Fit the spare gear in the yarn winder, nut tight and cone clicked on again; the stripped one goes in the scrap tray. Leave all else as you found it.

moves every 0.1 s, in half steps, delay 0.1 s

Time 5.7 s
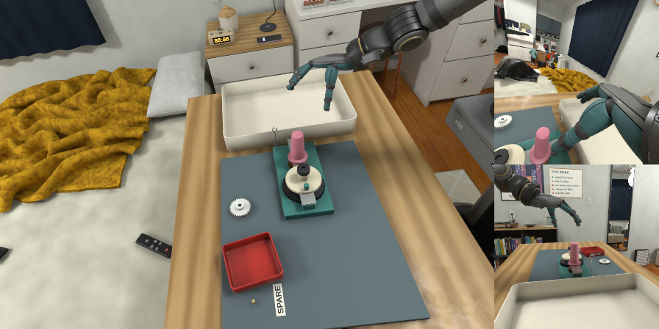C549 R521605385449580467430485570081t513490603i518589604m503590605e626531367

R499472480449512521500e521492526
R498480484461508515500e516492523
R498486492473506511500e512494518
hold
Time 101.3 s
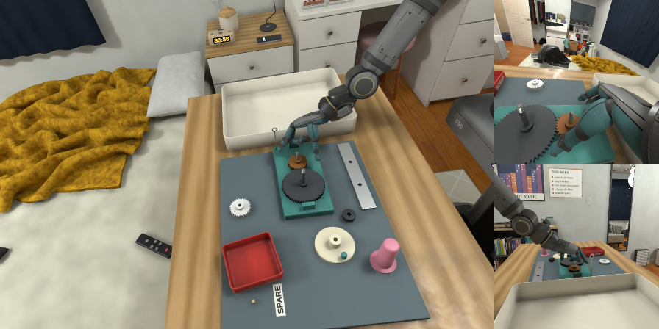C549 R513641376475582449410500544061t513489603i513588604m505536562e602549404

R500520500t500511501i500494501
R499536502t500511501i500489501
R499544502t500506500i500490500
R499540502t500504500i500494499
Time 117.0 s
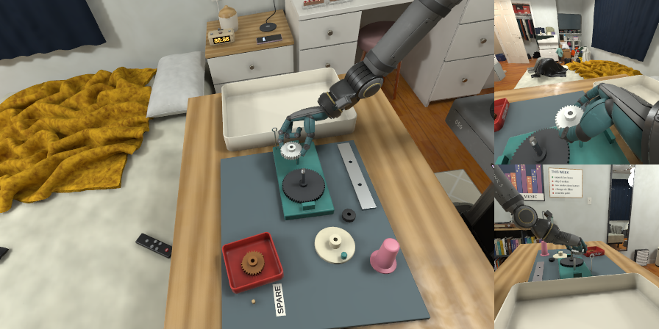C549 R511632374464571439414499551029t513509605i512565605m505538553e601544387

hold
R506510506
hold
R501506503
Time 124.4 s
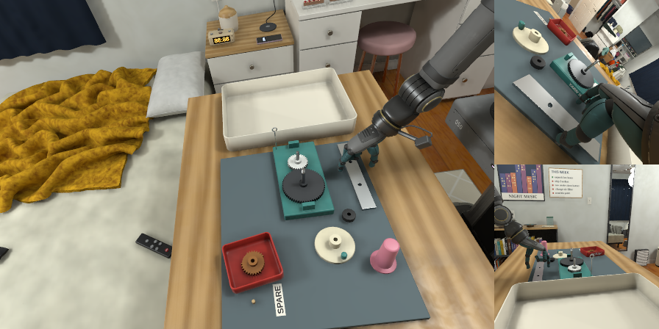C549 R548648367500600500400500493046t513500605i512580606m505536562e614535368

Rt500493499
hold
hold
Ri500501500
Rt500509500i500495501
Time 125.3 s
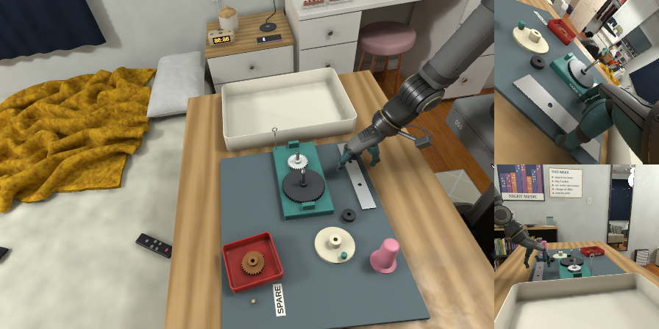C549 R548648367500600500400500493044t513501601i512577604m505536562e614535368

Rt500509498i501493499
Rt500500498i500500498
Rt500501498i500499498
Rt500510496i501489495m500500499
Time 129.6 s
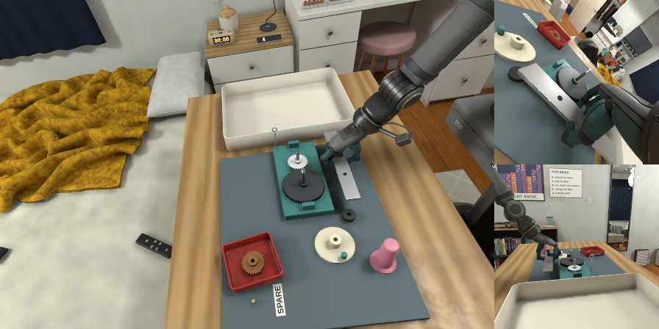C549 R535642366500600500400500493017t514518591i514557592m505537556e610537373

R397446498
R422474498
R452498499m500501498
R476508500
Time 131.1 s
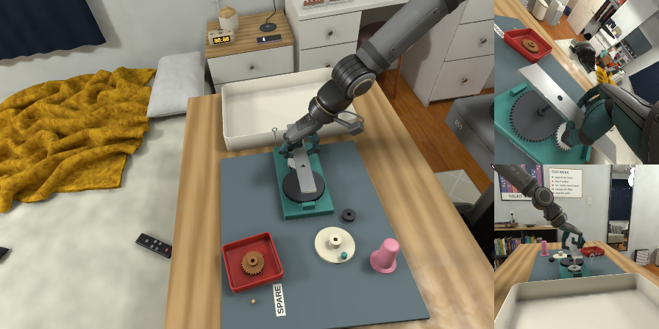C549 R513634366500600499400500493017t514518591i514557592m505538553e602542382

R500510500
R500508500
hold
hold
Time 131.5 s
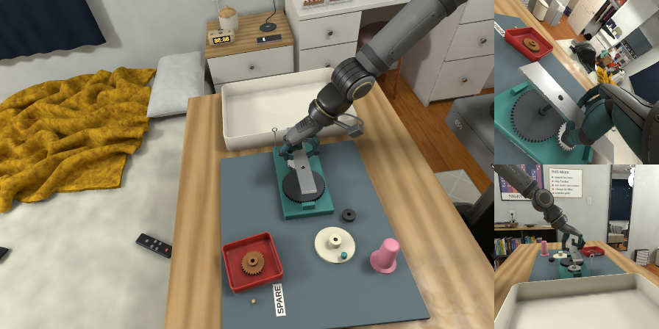C549 R513635366500600499400500493017t514518591i514557592m505538553e601543381

hold
hold
R499498502
R500492500
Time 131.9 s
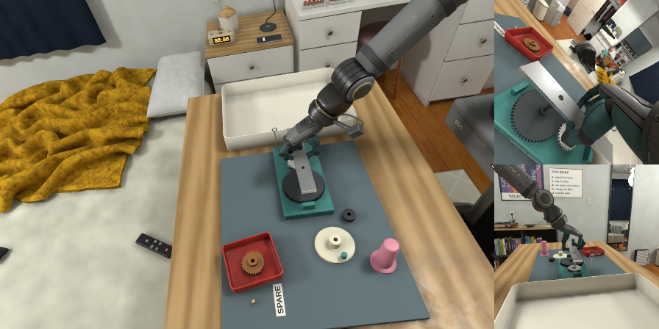C549 R513635366500600499400500493017t514518591i514557592m505538553e601543381

R500490500
hold
hold
R499500502
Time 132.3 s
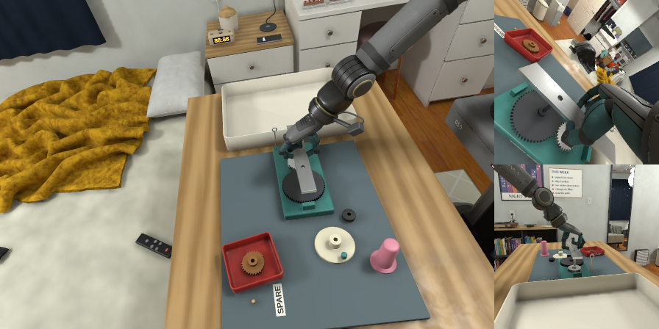C549 R513634366500600499400500493017t514518591i514557592m505538553e602543381

hold
hold
hold
R502500501
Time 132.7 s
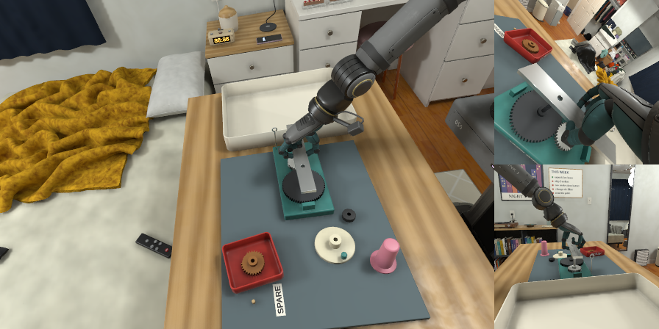C549 R513634366500600499400500493017t514518591i514557592m505538553e602543382

hold
R502504501t499510496
R499510502
R499512502
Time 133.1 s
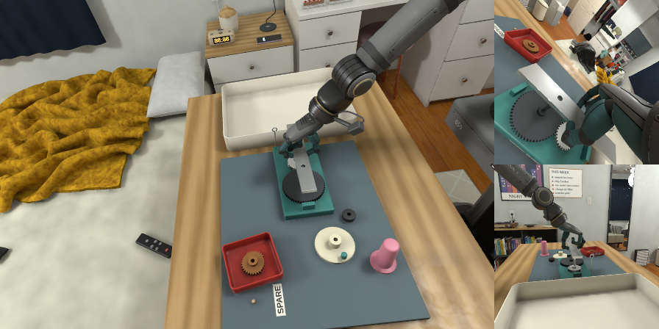C549 R513634366500600499400500493017t513518591i514557592m505538553e602542382

R500510500
R502508501
hold
hold
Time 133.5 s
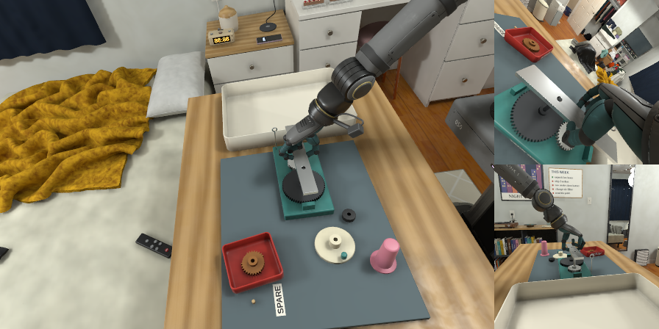C549 R513635366500600499400500493017t513518591i514558592m505538553e601543381

hold
hold
R500506500
R500510500499502502500
R500512500497504501500
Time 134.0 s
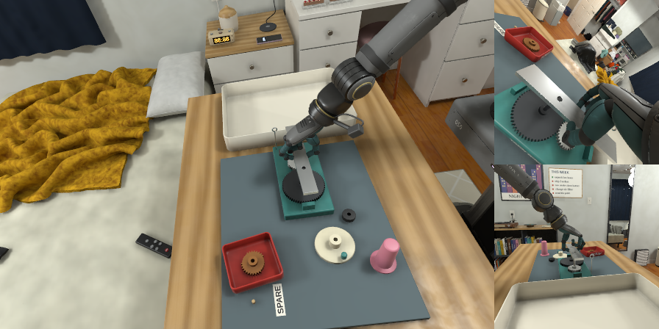C549 R513635366500600499400500493017t513518591i514558592m505538553e601543381

R500512500
R502512501497504501500
R502512501500504500500
R502508501500504500500
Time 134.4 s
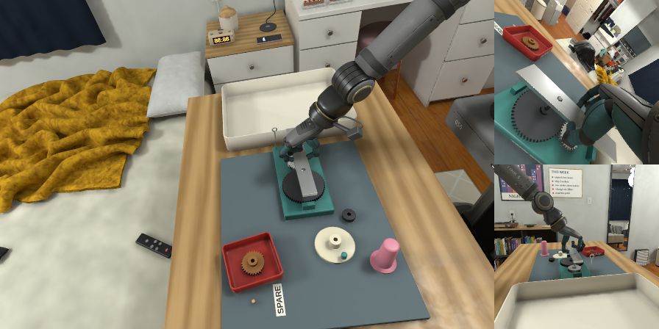C549 R513637366499600498400499495017t513518591i514558592m505538553e600544380

R500506500
hold
hold
hold
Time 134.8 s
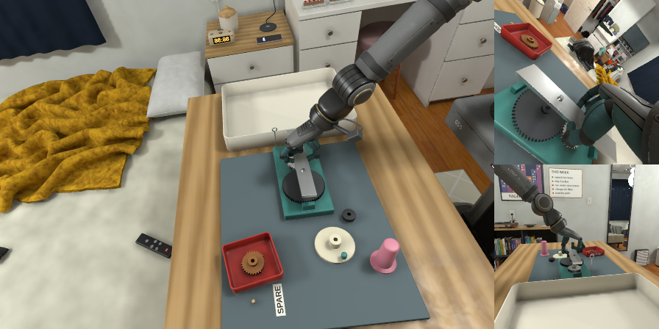C549 R513638366499600498400499496017t513518591i514558592m505538553e600544379

hold
hold
hold
hold
R500506500
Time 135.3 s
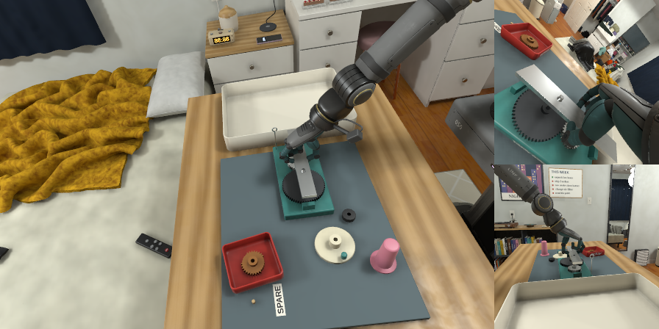C549 R513638366499600498400499496017t513518591i514558592m505538553e600544379

R500510500
R500512500
R499510502
R499508502
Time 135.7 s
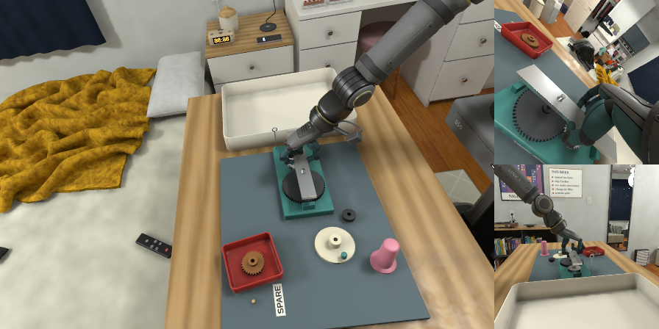C549 R513639366499600498400499496017t513518591i514558592m505538553e600544379

hold
hold
hold
hold
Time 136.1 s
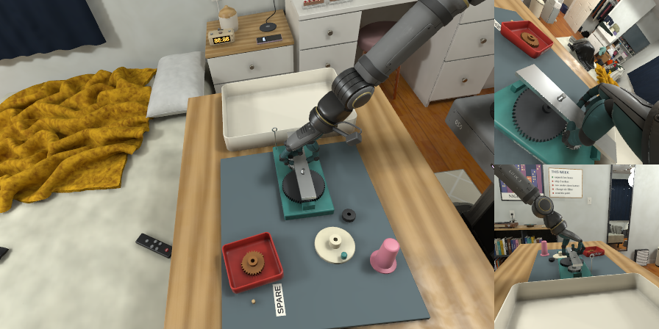C549 R513640366499600498400499496017t513518591i514558592m505538553e599545379

R500510500
R500518500
R500524500
R500526500
R500524500
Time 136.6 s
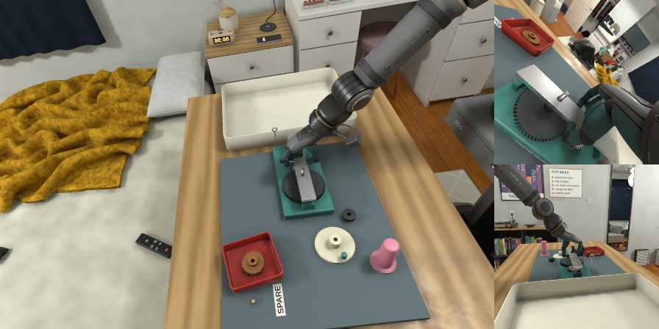C549 R513642366499600498400499496017t513518591i514558592m505538553e598546378

R502524501
R500516500
hold
hold
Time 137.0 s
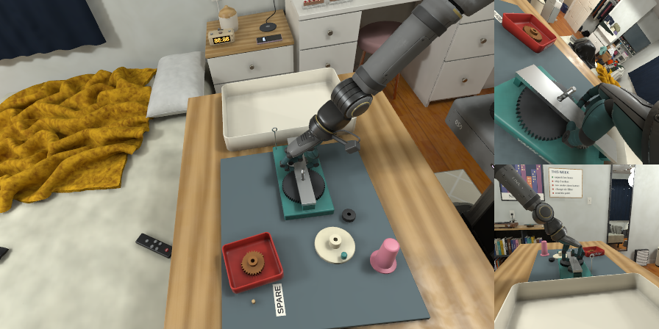C549 R513646366499600498400499496017t513518591i514558592m505538553e597547377

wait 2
R502504501t500505498i501493497
Rt499500500i500499500
Rt500499500i500501500
Rt500498500i500502500
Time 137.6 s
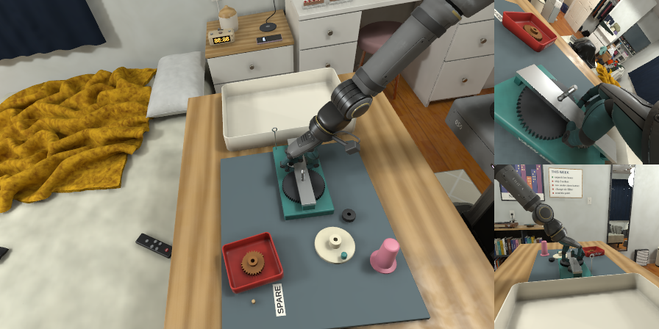C549 R513646366499600498400499496018t512518592i514558592m505538553e596547377

Rt500497500i500502500
Rt500497500i500503500
Rt499492500i499509499m500499504
Rt500495499m500499506
Rt500497499i499506499m500498506
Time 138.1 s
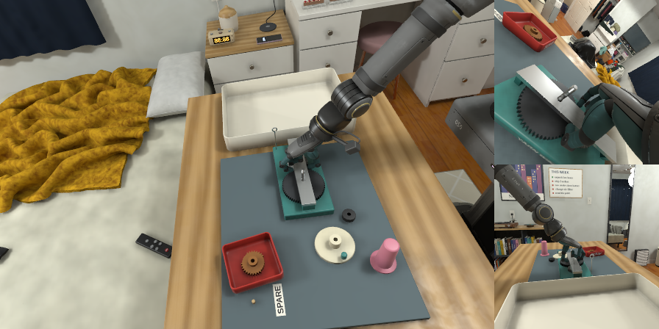C549 R513646366499600498400499496024t512513592i514563592m505537553e596547377

Rt501500499m500500505
R499488502m500500504
R500464500m500501503
R500442500492502502500
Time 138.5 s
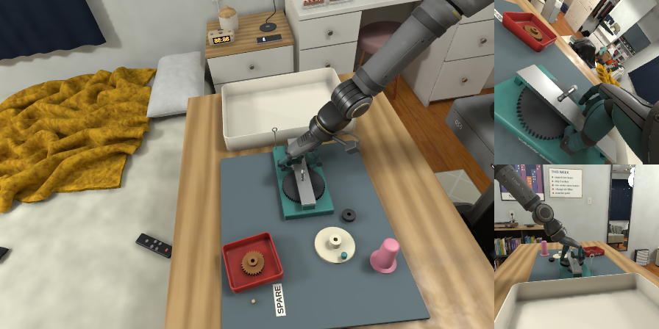C549 R513646366499600498400499496030t513510591i513569592m505536560e597547377

R503430495481508504500
R507436486469514506500
R515450467461518508500
R520474449458518508500
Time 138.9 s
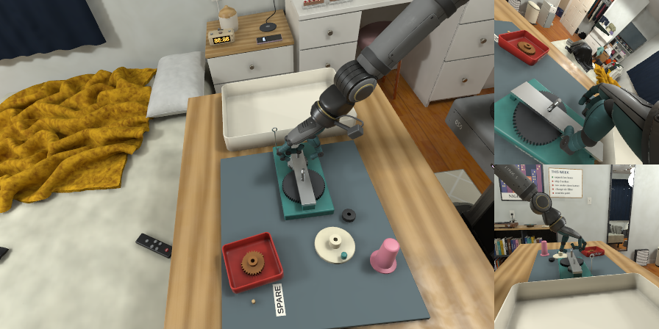C549 R514635365497599489400497500030t513510591i513569592m505537562e602542383

R525498437457520507500
R527516431457520507500
R528526430457520507500
R530530431458518508500
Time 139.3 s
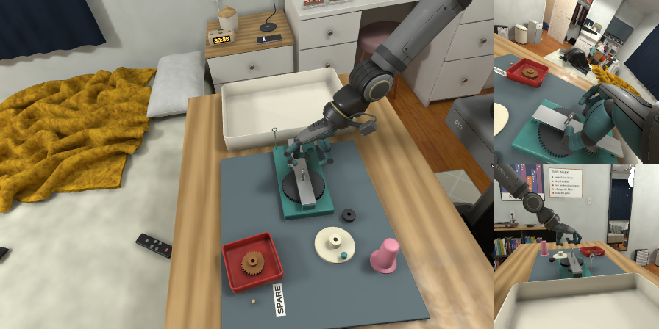C549 R517632355490593466401494513030t513510591i513569592m505537562e605540385

R529532432458518508500e486508493
R529532432457520510500
R528532430456520509500
R528532430456520509500
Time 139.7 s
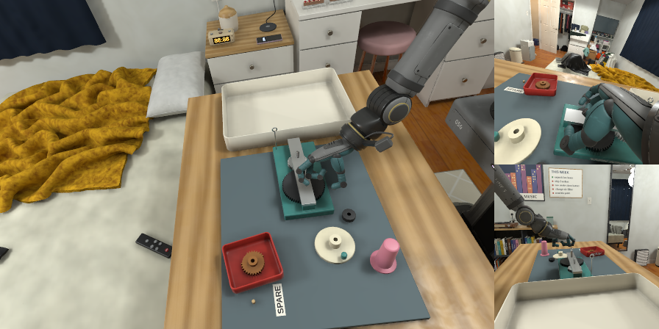C549 R522637342481582445404494526030t513510591i513569592m505537562e602542383

R529530432457520507500
R527530439461518508500
R521524447467514506500
R515518464478510504500
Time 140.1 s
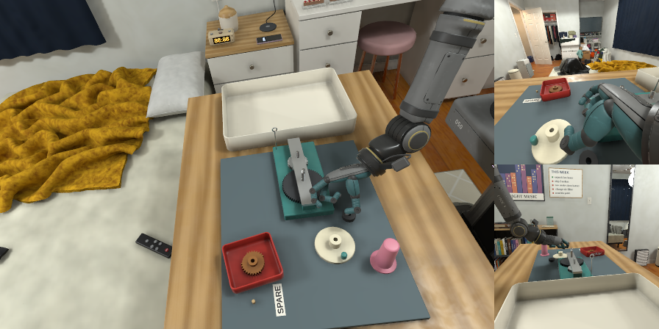C549 R526641330470564430408498538030t513510591i513569592m505537562e596548382

R509512480486506503500
R503506492
hold
hold
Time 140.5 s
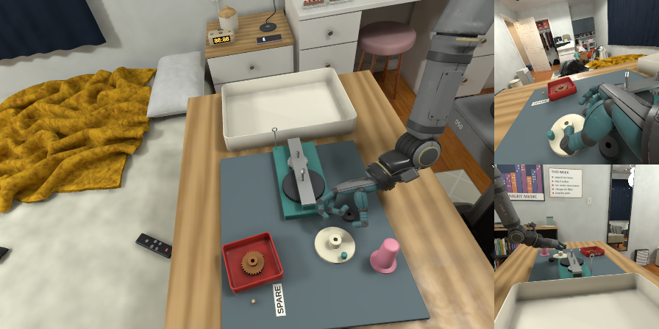C549 R528643325465556425409500543030t513510591i513569592m505537562e592552381

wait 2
Rt501499503i500502504
Rt503494509i499508510
Rt500487513i499516512
Rt498482510i500515509
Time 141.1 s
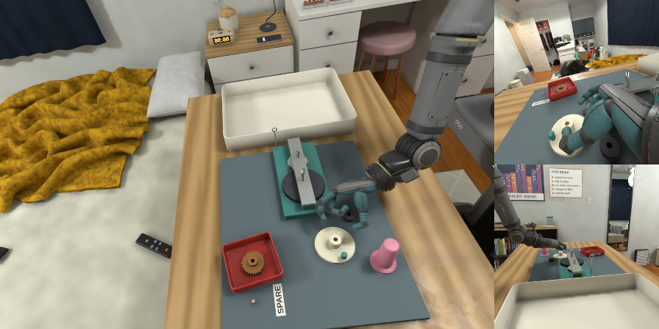C549 R528643325465556425409500542036t514507596i512574599m505537562e592552381

Rt499486505i501511503
Rt499491500
hold
hold
R498516496t500503501i500497501
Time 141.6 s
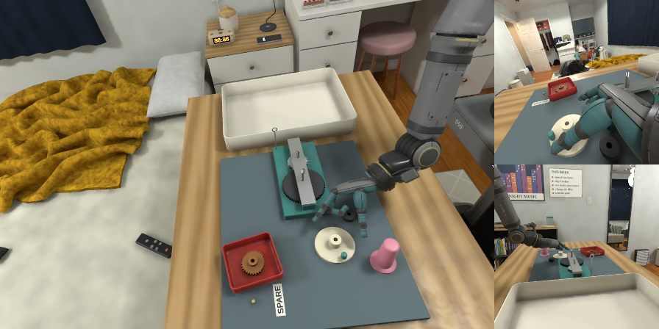C549 R528643325465556425409500542060t513490603i513588604m505537562e592552381

R495528489t500509501i500492501
R493536486t500511501i500488501
R493534486t500512500i500489500
R493532488t500511500
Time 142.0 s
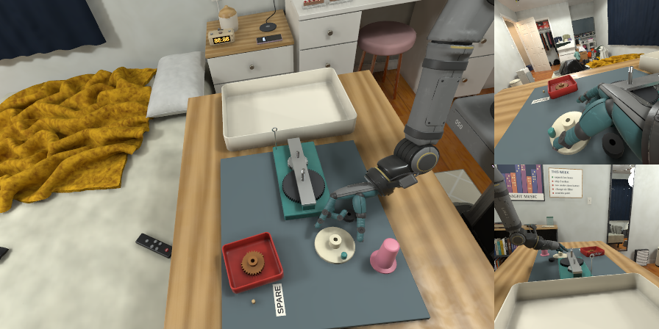C549 R528646323465556425409500542049t513497605i513580606m505537562e590555380

R494528491t500511500i500493499
Rt500506500i500491500
R497510498t500505500i500495500
Rt500503500i500495500
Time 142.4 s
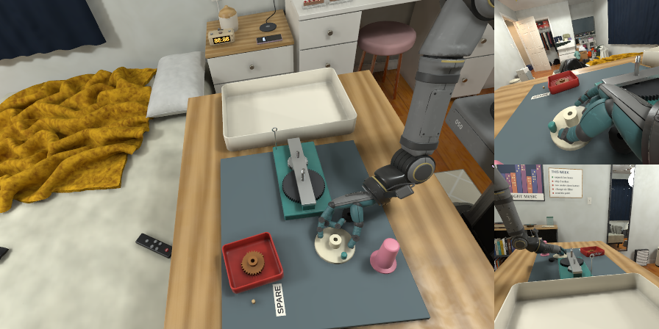C549 R527650321465556425409500542031t513509605i513570605m505537562e587560379

R500504500t500503500
Rt500499500i500499500
Rt501509499i501490499m500500499
Rt500502500i500499500m500500501
